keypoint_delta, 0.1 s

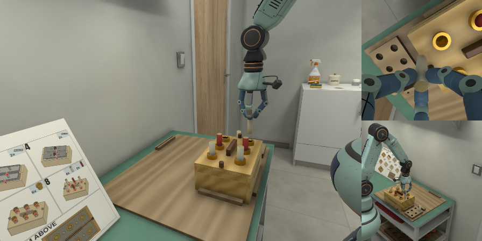R 237 202 673, 0 100 1, -100 0 -3, 13, tips 0 -15 146, 12 7 146, -13 7 146. Base. Camera 399, -2 30 95, 100 5 0

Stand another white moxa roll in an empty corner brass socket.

R489497468487500497513500497t500507497i490495495m509495495
